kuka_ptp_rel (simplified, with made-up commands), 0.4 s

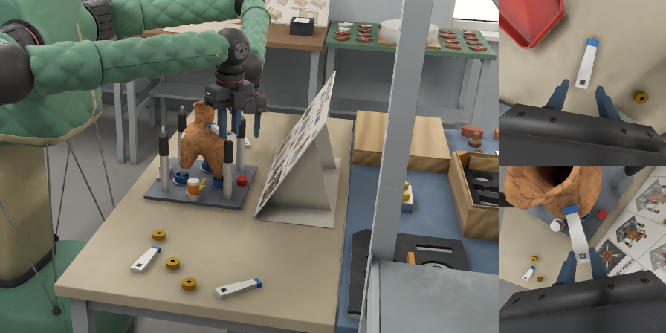R joints 109 53 -102 110 101 -89 -87, 734 -260 190, 0 0 -100, 61 79 0, 25. L joints 98 40 -104 117 91 -79 15, 668 96 44, 0 0 -100, 87 49 0, 50. Torso joints 530. Camera 1192 -1593 752, -26 87 -42, 95 30 3

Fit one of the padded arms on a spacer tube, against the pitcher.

R: PTP_REL {A1 -0.76, A2 0.15, A3 -0.15, A4 0.23, A5 -0.71, A6 0.58, A7 0.08}
R: GRIP(0.0)
